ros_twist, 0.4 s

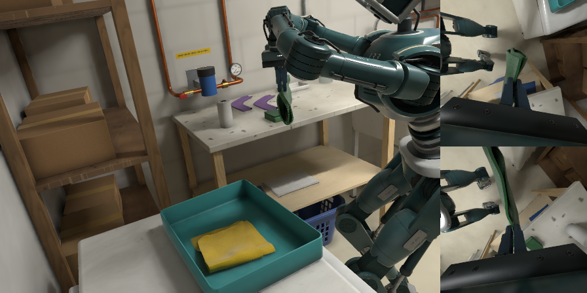R 396 -95 1123, 0 1 -100, 100 -1 0, 5. L 395 54 1120, 1 0 -100, 100 0 1, 6. Base. Camera 332 1158 1390, 24 -89 -38, -97 -20 -14

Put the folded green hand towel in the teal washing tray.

right_twist: {linear: {x: 0.000, y: 0.000, z: 0.000}, angular: {x: 0.00, y: 0.00, z: 0.00}}
right_gripper: {position: 0.000}
left_twist: {linear: {x: 0.000, y: 0.000, z: 0.000}, angular: {x: 0.00, y: 0.00, z: 0.00}}
left_gripper: {position: 0.004}
cmd_vel: {linear: {x: 0.133, y: 0.122}, angular: {z: 0.494}}
